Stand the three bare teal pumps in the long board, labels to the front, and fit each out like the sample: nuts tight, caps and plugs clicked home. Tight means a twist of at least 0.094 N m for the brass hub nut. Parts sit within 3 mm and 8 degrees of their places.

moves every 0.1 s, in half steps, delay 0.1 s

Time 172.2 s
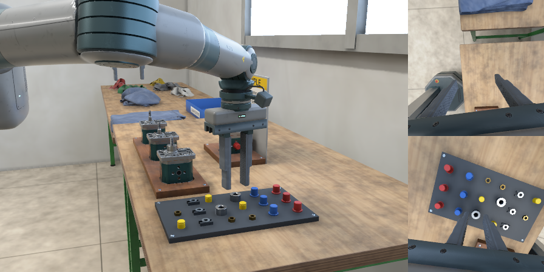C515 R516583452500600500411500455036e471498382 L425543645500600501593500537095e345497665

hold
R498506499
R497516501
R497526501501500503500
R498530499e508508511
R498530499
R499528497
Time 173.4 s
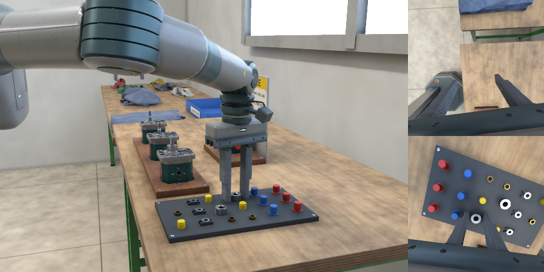C515 R516590453499600500410500455036e472500383 L425543645500600501593500537095e345497665

R498498499501500498464
hold
hold
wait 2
R498486499
R498470499500498500500
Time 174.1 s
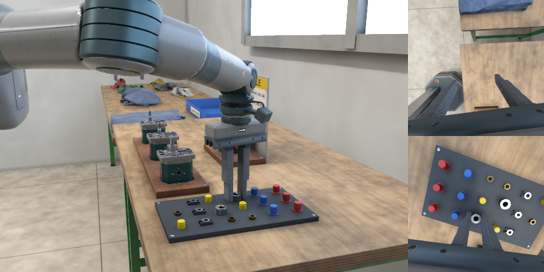C515 R516590453500600501411500455024e471500383 L425543645500600501593500537095e345497665

R496444503500488500500
R490424511500478500500
R475410534500466500500
R456410563499458502500e515454531
R438424592500452500500
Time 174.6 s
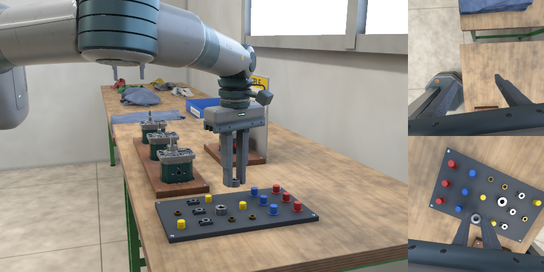C515 R515580454500600501415500447024e471496382 L425543645500600501593500537095e345497665

R424442609499452502500
R417456619500454500500
R415460623500454500500e541474585
R414462624500454500500e541470594
R414464624500454500500e541470607
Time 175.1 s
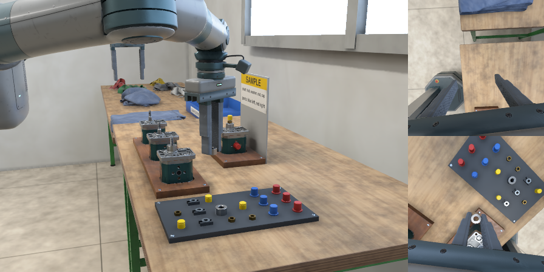C515 R502568475500600500436500423024e477489394 L425543645500600501593500537095e345497665

R414464624502454501500e537470610
R411464625502454501500e533472617
R414464624502454501500e529472621
R414464624502454501500e524474630
R414464624502454501500
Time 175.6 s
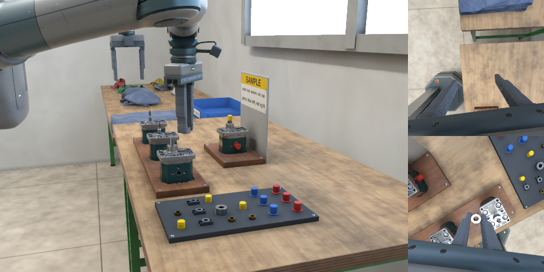C515 R486561500500600500463500407024e484483416 L425543645500600501593500537095e345497665

R415466623502454501500
R420476614502456501500
R430490599500458500500
R450510569500464500500e503506585
R470524541502472501500
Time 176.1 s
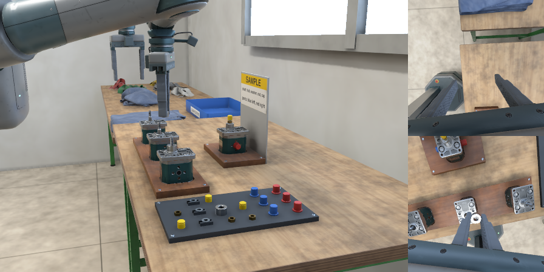C515 R470556524500600500493500400024e487479441 L425543645500600501593500537095e345497665

R484524517
R494514503502492501500
hold
hold
hold
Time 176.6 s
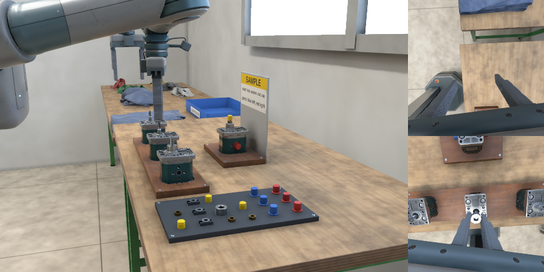C515 R466559529499600500505500400024e487481447 L425543645500600501593500537095e345497665

R497502496
R497504496
R497510496
R497516496
R497526496
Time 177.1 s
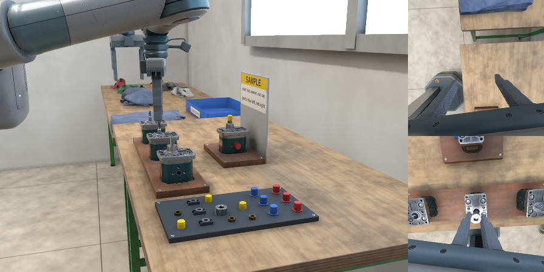C515 R466560529499600500505500400024e487482447 L425543645500600501593500537095e345497665

R499534497
R499540497
R499540497
R499532497
R499522497
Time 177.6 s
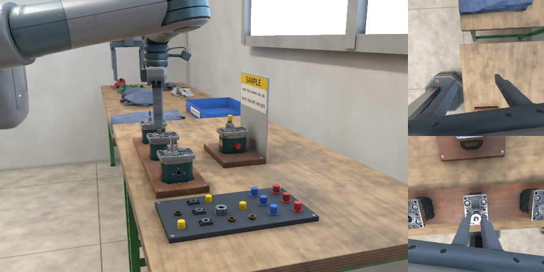C515 R466567529499600500505500400024e488486448 L425543645500600501593500537095e345497665

hold
hold
hold
hold
R496498498500500500512
hold
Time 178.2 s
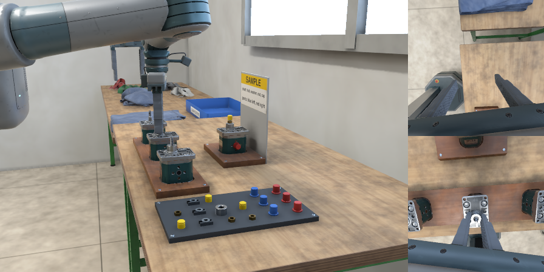C515 R466570529499600500505500400024e489488448 L425543645500600501593500537095e345497665

hold
R499498497
R499486497
R499462497500502500500
R500430496501506498500e491452495
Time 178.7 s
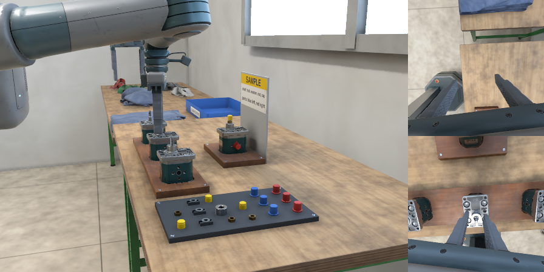C515 R466569529499600500505500400036e489488448 L425543645500600501593500537095e345497665

R501396489501508498500e486432488
R511392465500510500500e487434457
R527414431500512500500e489454422
R543454396500514500500e491482389
R554492372500514500500e490508368
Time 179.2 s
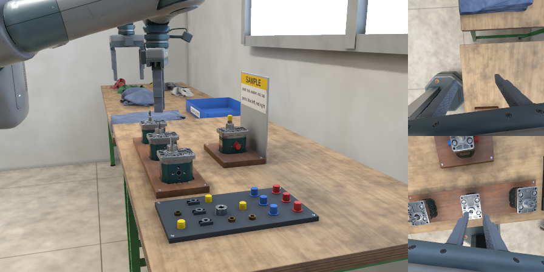C515 R469552524500600500499500400036e486477442 L425543645500600501593500537095e345497665

R559518362500512500500e487524362
R558530359500512500500
R558532359500510500500
R558534359498512499500
R559534357498510499500e459534372
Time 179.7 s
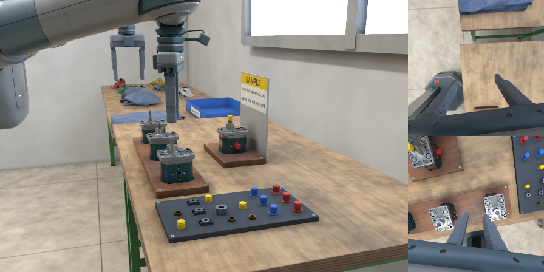C515 R480556497500600501491501400036e483481414 L425543645500600501593500537095e345497665

R559536357498512499500
R561536358498510499500
R560534360498512499500
R560534360498512499500
R558534359500512500500e439532402
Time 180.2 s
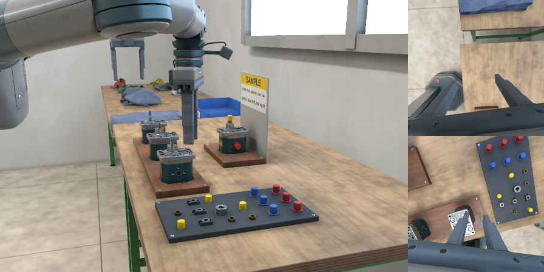C515 R493563470500600500483500401036e474488389 L425543645500600501593500537095e345497665

R558536359500510500500e438528411
R558538359498510499500
R555550371498512499500
R546568391498512499500
R533576420498510499500
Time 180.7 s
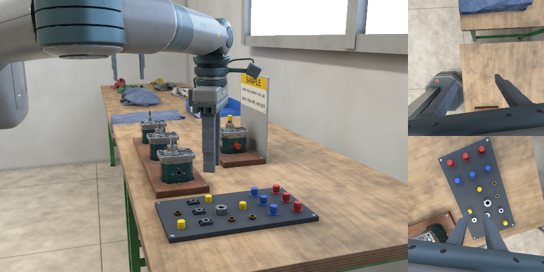C515 R504571443500600500476500403036e462495371 L425543644500600501593500537095e345497665

R519572451499508497500
R509554475
hold
R499514497
hold
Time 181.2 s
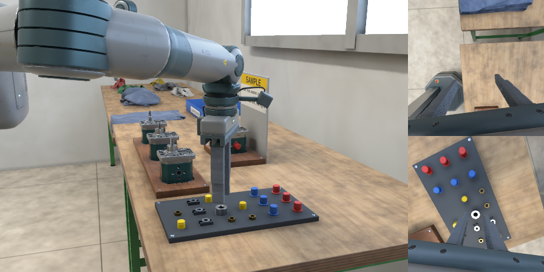C515 R508582435500600500472500404036e458501367 L425543644500600501593500537095e345497665

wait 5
R497498501
hold
hold
hold
R499506502 L498498499
R499516502501500503500
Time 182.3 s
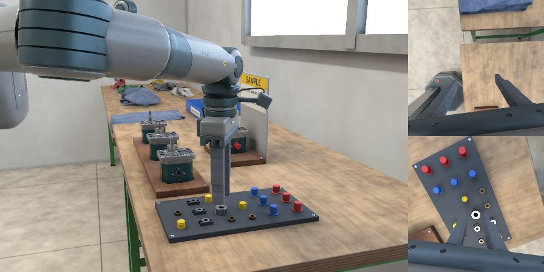C515 R508583435501600500472500404036e458501367 L425543645500600501593500537095e345497665

R498526499
R498530499e509508509
R498530499e509506509
R498526499
R498518499
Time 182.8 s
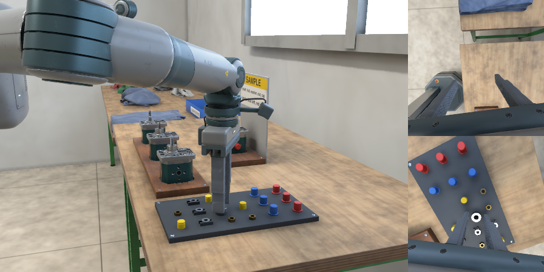C515 R508588436499600500472500404036e459502368 L425543645500600501593500537095e345497665

hold
hold
hold
hold
R498500499500500500464
hold
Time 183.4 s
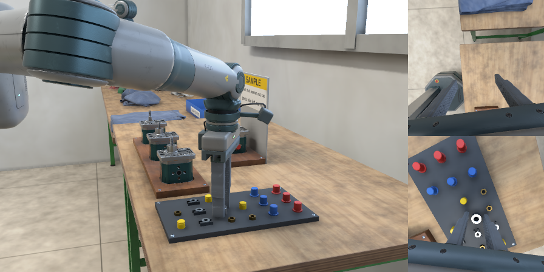C515 R508590436499600500472500404036e460503368 L425543645500600501593500537095e345497665

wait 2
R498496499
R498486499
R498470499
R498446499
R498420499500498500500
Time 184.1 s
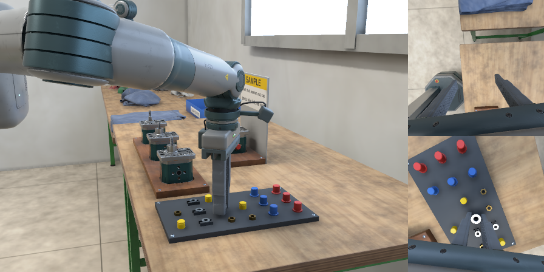C515 R508589436499600500472500404024e459502368 L425543645500600501593500537095e345497665

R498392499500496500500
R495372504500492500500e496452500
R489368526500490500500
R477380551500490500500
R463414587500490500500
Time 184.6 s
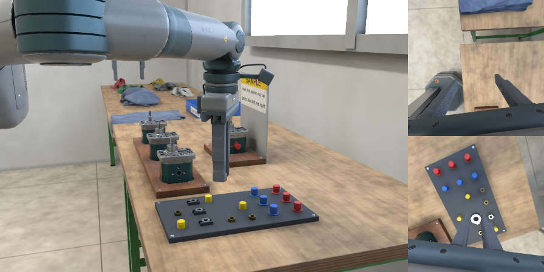C515 R507569436500600500475500403025e458495367 L425543644500600501593500537095e345497665

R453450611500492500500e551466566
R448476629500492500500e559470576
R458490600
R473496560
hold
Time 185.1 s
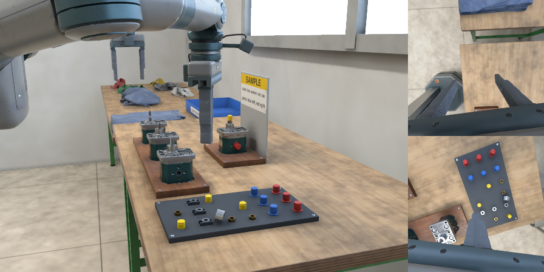C515 R500558457500600500480500402000e467488378 L425543645500600501593500537095e345497665

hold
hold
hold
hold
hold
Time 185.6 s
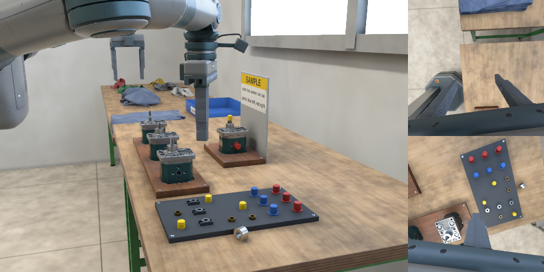C515 R498558459500600500481500402000e468488380 L425543645500600501593500537095e345497665

hold
R499502493499508502532
R499504486499516506500
R501510476501526512500
R502514470501536514500
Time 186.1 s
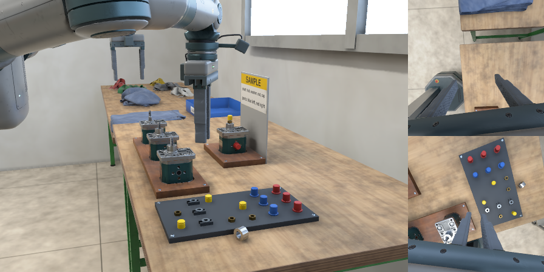C515 R498558459499600500478500403032e468488380 L425543645500600501593500537095e345497665

R505516464502542517500
R504516462502546517500
R504518462504548518500
R504518462504548518500
R506518463507548517500
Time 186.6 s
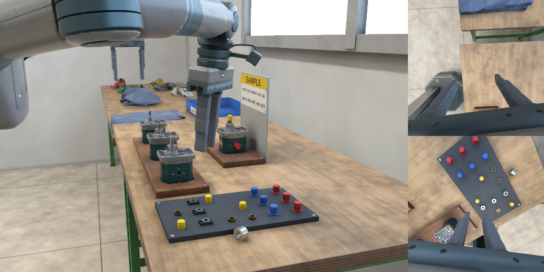C515 R499561453488599503452497412032e466491376 L425543645500600501593500537095e345497665

R506516463507548517500e480516474
R507516465509548516500e478516473
R507516465509548516500e476516472
R507516465510548515500e475516471
R509516466510548515500
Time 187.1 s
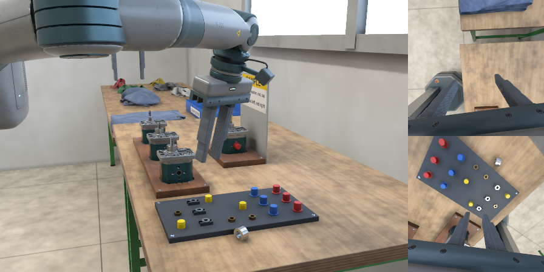C515 R501565446479597514427494432032e461495371 L425543645500600501593500537095e345497665

R509516466513548514500
R509518466514548512500
R511518465514548512500
R511516465517550511500
R511516465517550511500
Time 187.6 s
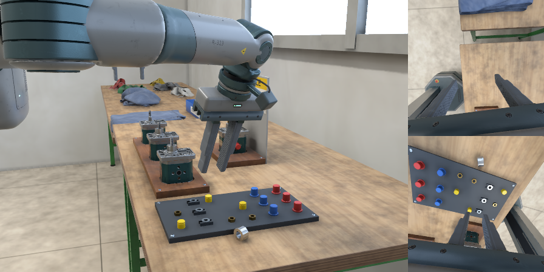C515 R503568439477593529409491459032e454499363 L425543645500600501593500537095e345497665

R513514466518548509500
R515514467517548507500
R515514467518548505500
R515514467518548505500
R516516465518548505500
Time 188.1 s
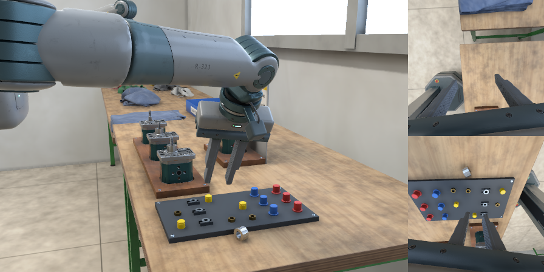C515 R506572433484587546401488489032e445503356 L425543644500600501593500537095e345497665

R516516465519548503500
R517516464520548501500
R519514465521548500500
R519514465519548499500
R520514463520550497500
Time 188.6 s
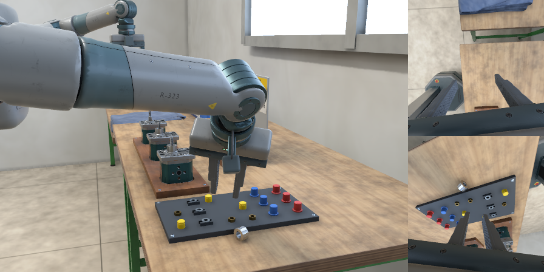C515 R510576426502579561404484523032e432506348 L425543644500600501593500537095e345497665

R518514462518550496500
R519514460518550496500
R521512461519548494500
R521514461517548493500
R520514463518548491500
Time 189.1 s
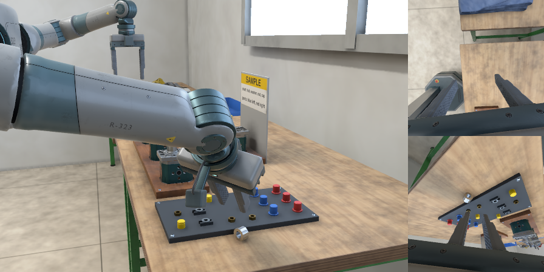C515 R514578419523572566414482549032e422507343 L425543644500600501593500537095e345497665

R517516468516546491500
R512518477515542490500
R506516485511534492500
R504514493508526493500
hold
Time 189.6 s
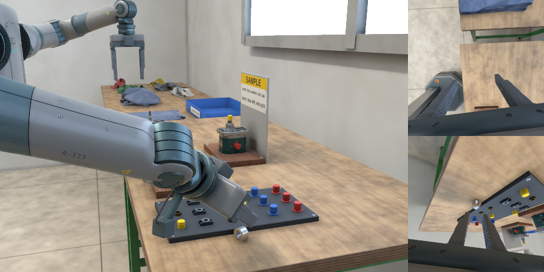C515 R517582413546563563431480570032e414507340 L425543644500600501593500537095e346497665

hold
R498500499
hold
hold
hold
R496508503
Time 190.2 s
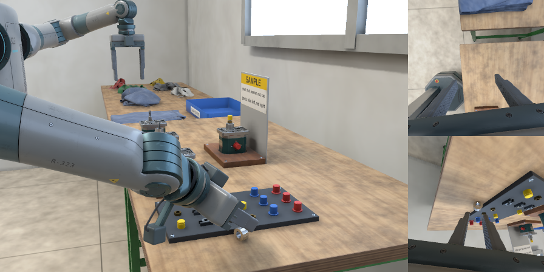C515 R517583413551560561436480574032e412507340 L425543644500600501593500537095e346497665

R497516505
R496524507
R495526506
R495524504
R494522503
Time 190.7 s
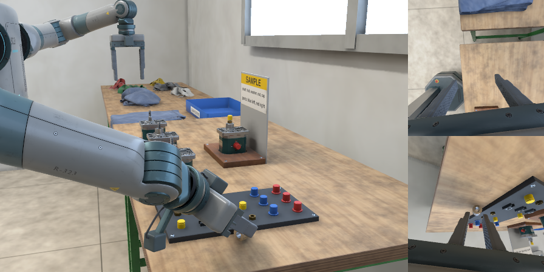C515 R517587414551560561436480574032e414507340 L425543644500600501593500537095e346497665

R496514503
hold
R497502501
hold
hold
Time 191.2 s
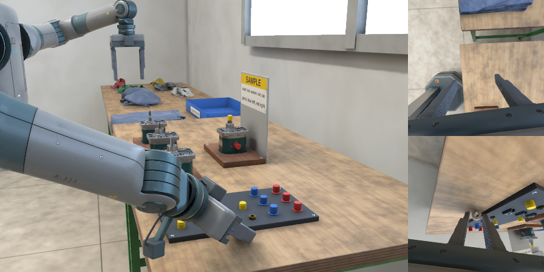C515 R517590414551560561436480574032e415508341 L425543644500600501593500537095e346497665

hold
R498498499500500500468
hold
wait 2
R497494501
R497486501
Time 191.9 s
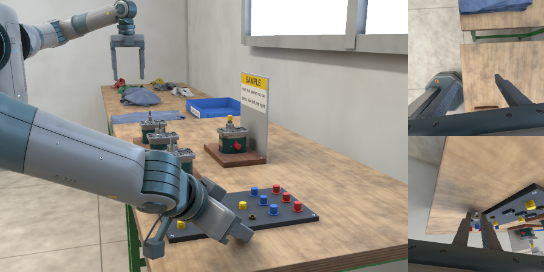C515 R517590414551560561436480574023e415508341 L425543644500600501593500537095e346497665

R497476501
R499468502
R498466499
R498468499
R498476499
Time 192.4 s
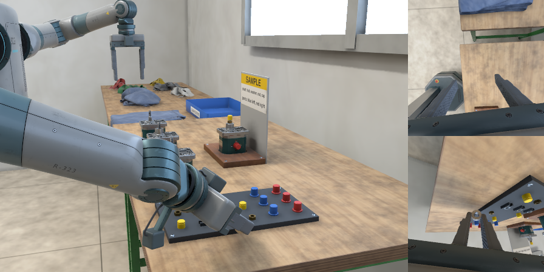C515 R517585414551561561436480574023e413507340 L425543644500600501593500537095e346497665

hold
hold
hold
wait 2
R497482501497494501500
R495464502495486504500
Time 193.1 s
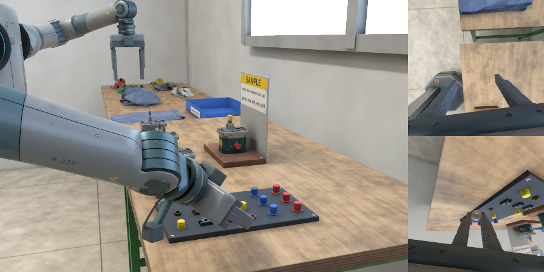C515 R517583414551561561436480574023e412507340 L425543644500600501593500537095e346497665

R492438503491474509500
R490420502487464511500
R488406501483458511500
R486398501482454513500
R483396502480454512500
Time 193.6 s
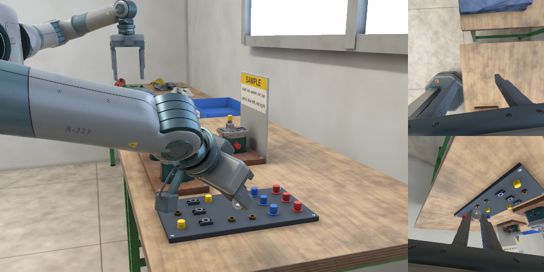C515 R516572415537567565425481563023e414506340 L425543644500600501593500537095e346497665

R484400505478452511500
R480412517477452508500
R474428532477452508500e574480532 Le504500497
R467452550478452507500e573476536
R461468565477452506500
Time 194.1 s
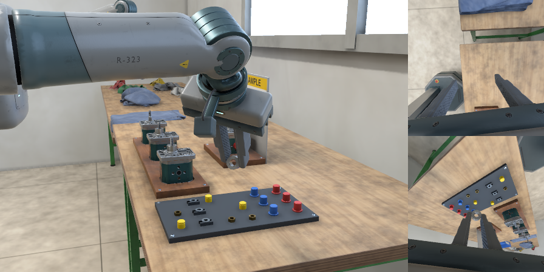C515 R513554417512578562410482539023e425504344 L425543644500600501593500537095e346497665

R454484578478452504500
R452496588477454501500
R450502591477454501500
R451504594478452500500
R452504592477452497500
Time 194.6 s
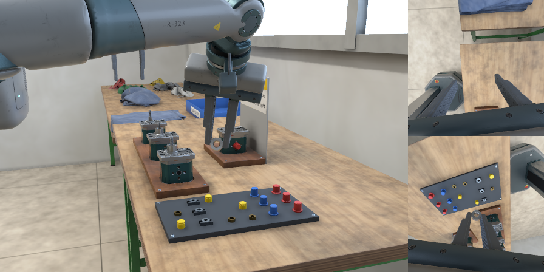C515 R505551432492587549402484512023e439500352 L425543644500600501593500537095e346498665

R453506593477452497500
R453506593478454495500e581470570
R453504593479454493500e582468577
R456504592480454492500
R456502592480452492500
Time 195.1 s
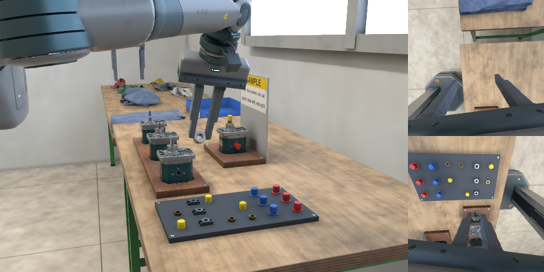C515 R496553450481593530403486482023e455495364 L425543645499600501593500537095e346498665

R458504593481452490500
R458504593481452490500
R460504592482454486500
R459504591482454486500e567468612
R460502592483454484500
